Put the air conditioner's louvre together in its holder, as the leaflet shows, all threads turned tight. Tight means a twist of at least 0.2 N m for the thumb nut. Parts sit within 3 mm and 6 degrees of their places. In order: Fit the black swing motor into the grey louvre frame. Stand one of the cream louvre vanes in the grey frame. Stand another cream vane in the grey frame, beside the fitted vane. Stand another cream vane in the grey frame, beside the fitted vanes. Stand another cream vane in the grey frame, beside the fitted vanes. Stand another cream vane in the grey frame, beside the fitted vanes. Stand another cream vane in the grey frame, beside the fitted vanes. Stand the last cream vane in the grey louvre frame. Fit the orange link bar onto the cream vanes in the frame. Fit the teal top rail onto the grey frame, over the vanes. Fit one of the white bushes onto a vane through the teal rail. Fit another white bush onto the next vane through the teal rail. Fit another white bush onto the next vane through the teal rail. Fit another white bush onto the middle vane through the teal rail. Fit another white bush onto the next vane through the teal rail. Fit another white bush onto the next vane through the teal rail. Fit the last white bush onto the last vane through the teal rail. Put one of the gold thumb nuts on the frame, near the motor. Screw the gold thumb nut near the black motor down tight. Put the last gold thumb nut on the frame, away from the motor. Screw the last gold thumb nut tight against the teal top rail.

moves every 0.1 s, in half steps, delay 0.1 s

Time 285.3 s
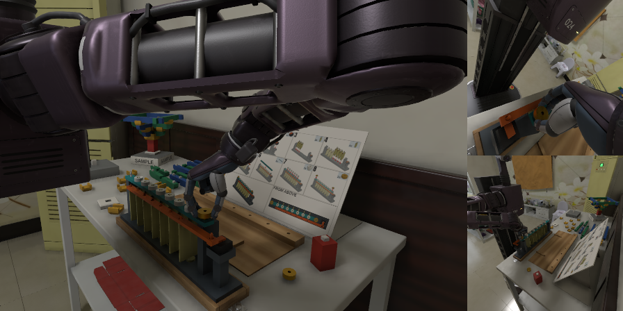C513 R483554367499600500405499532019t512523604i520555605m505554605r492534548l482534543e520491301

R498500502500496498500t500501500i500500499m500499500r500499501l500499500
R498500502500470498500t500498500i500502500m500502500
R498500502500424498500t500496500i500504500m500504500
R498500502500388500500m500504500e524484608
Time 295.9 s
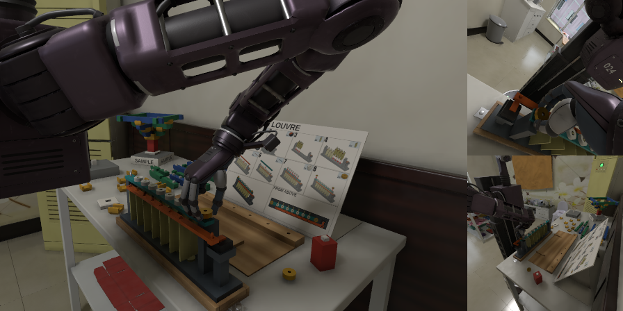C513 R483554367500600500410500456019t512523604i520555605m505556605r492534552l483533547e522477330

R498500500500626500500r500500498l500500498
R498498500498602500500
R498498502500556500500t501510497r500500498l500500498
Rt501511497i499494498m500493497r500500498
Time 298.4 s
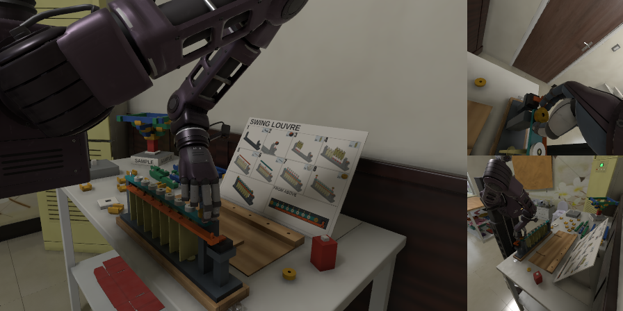C513 R483554367500600500534500406030t513518604i520561605m505561605r492534555l482533550e508464360

R498500500500506500500
R498500500500512500500t500504500i500495500m500495500
R498500500500524500500t500501500i500495500m500495500
R498500500500560500500t500499500i500495500m500495500e515506475
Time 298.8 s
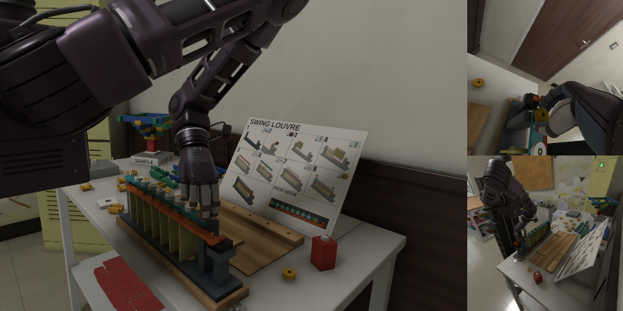C513 R483554367500600500530500405023t513521604i520556605m505557605r492534556l482533550e509464359

R498500500500596500500t500502499i499499499m500499499
R498500502500620500500t501510498i499497499m500498498r500500499l500500499e532514434
R498500502500626500500t502515496i499496498m500496497r500500497l500500498e543532408
R498498502500626500500t502515497i499495499m500494498e549554385
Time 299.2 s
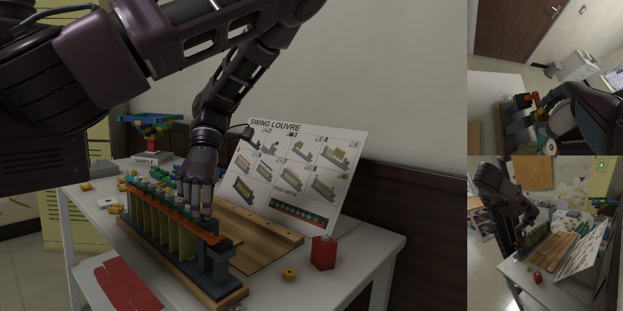C513 R483555367500600500475500403021t512521604i520554605m505555605r492534555l482533550e514466351

R496498502500624500500t502511498l501500498e550580361
R496498502500626500500t501509498m500494498r500500498l501500498e535596348
R496500500500626500500r500500498e515596341
R498500500500626500500r500500498l500500498e493584347
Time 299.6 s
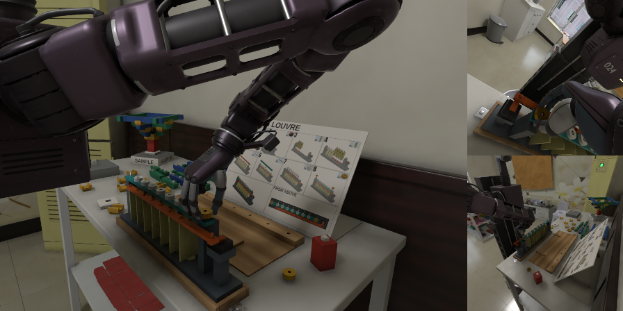C513 R483555367500600500410500456019t513523604i520555605m505555605r492534552l483533548e522480326

R498498500500618500500
R498498502500578502500r499500498l500500498
R498498502500534502500t502510497r499500498
Rr500500498l500500498
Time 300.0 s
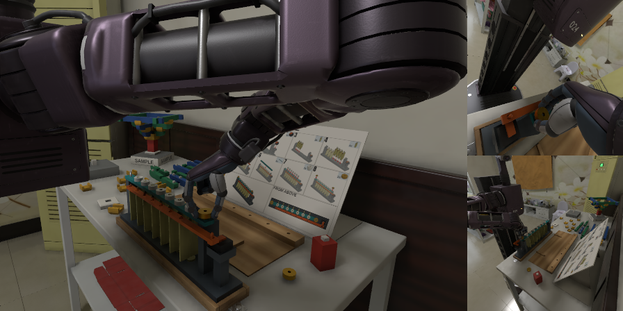C513 R483554367500600501404500529019t512523604i520554605m505556605r492534550l483533546e520492301

Rr500501498
Rl500501499
Rt500505499i500498499m500497499r500501500
R498500502500496500500t499500500i500499500m500500501r500499501l500500501
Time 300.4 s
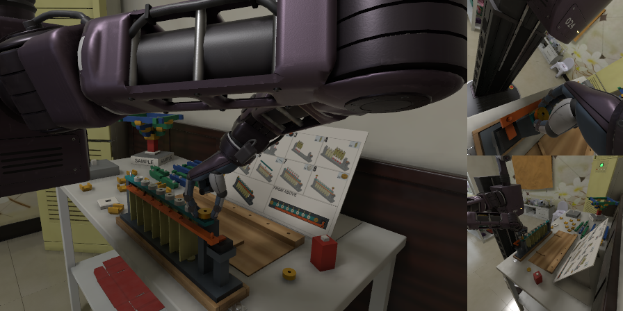C513 R483554367500600500405499532019t513523604i520554605m505555605r492534548l482534544e520492301

R500500502500470498500t500498500i500502500m500502500r500499501
R500500500500424498500t500496500i500504500m500504500
R498500502498386498500i500504500m500504499
R498500504498372500500t500498500e521478625
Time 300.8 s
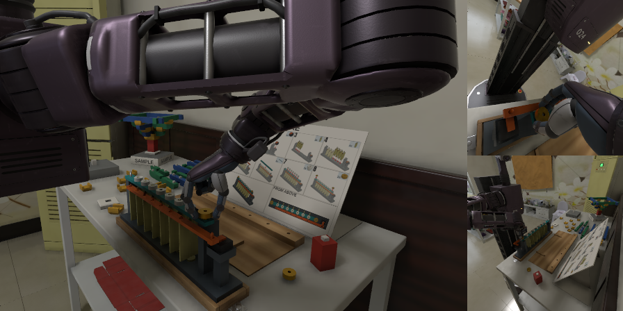C513 R483554366500600501400500500026t513520604i520557605m505558605r492534549l482533544e521491306

R496500504500370500500i500503500r500500502l500500501e504444636
R496498500500370500500l500499503e482412643
R498498500500370500500r500501504e461402644
R498498500500370500500r500500503e446408631
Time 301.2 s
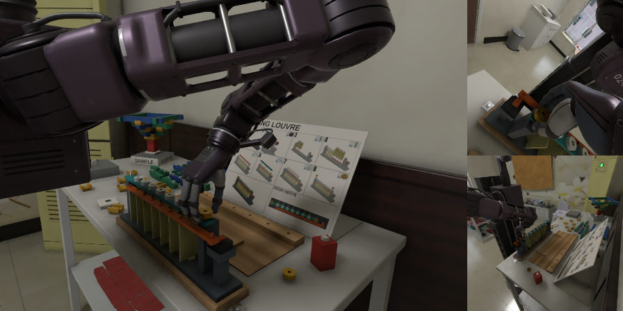C513 R483555367500600501437500423029t513518604i520561605m505560605r492533551l482533546e523482333

R500498500500370500500r500499502l501500501e435418616
R498498500500370498500r500500502l501500501e432434600
R498498500500396498500r500500502l500500501e440448575
R496500500498444500500l500500501
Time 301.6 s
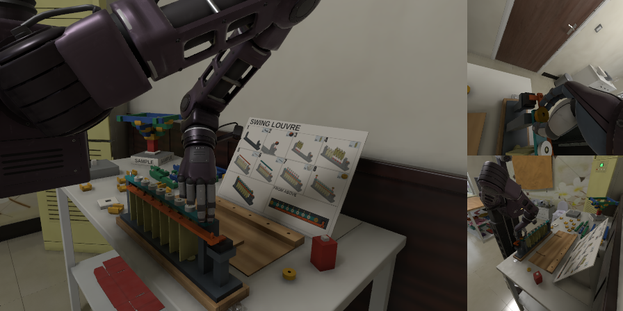C513 R483554367500600501519500402030t513518604i520561605m505560605r492533554l482532548e511465356

R498500500l500500501
R500500500500498500500l500500501
hold
Rl500500501
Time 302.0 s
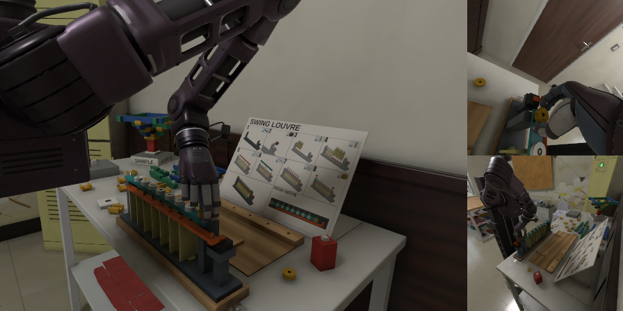C513 R483555367500600500534500406030t513518604i520561605m505560605r492533555l482532549e507462361

Rt500504500i500495500m500496500
R496500500500502500500
R498500500500506500500t500504500i500494500m500496500
R498500500500512500500t500499500i500494500m500496500
R498498500500520500500i500494500m500495500
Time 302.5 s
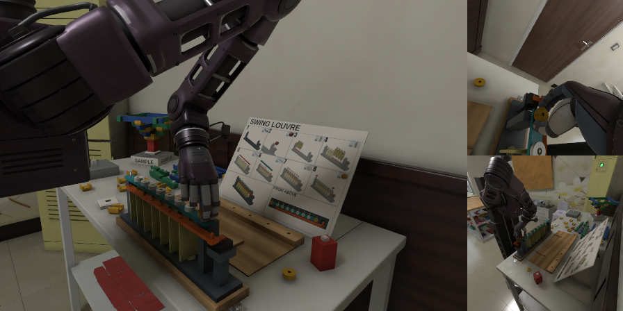C513 R483555367500600500532500405023t513521604i520556606m505557605r492533555l482532550e507462361

R498500502500542500500t500504499i499498499m500499499e509502482
R498500502500562500500t501513497i499496498m500497498r500501499l500501499
R498500504500576500500t502521494i498492497m499494497r500500497l501500498
R496498502500578500500t503518495m499492497e525510457
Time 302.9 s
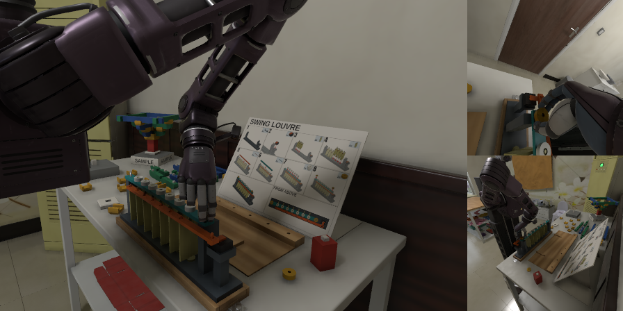C513 R483555367500600500507500400021t512521604i520554605m505556605r492534555l482533550e509463357

R498498500500578500500t503513497i499492498m500494498r500500498l501500498e529518446
R496498500500578500500t503512497r500500498l501500498e536528434
R498500500500580500500r500500498e541544420
R498500500500580500500r500500498l500500498e537548414
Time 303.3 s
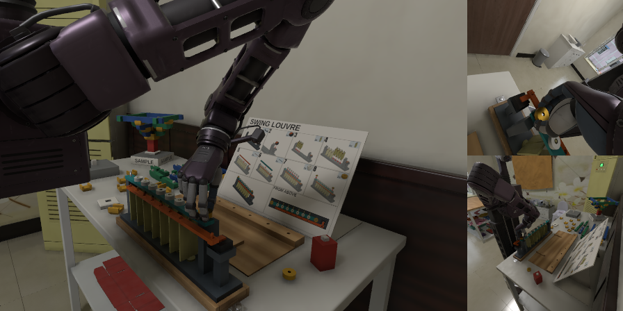C513 R483554367500600500455500411019t512523604i521555606m505555605r492534552l483533547e515467347

R498498500500578500500e531552408
R498498502500576500500t503514496i498492497r500500498l500500498e526558405
R498500502500578500500t503513497l500501498e520562399
R498500500500578500500r499501498e510562400
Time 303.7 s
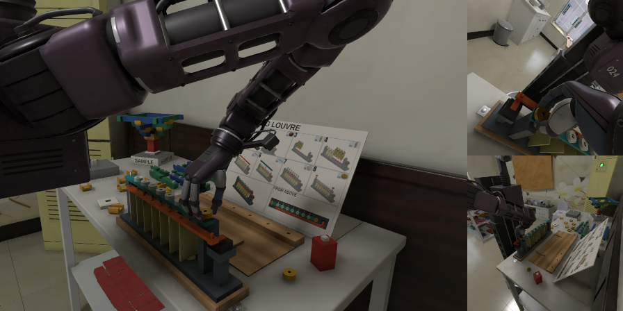C513 R483554367500600500416500446019t512523604i521555606m505556605r492534550l482533545e522477330

R498498500500578500500t503512497e500560402
R498498500500578500500
R498500502500578500500e485536411
R498498502500574500500t503514496m499493498r500501499l500501499
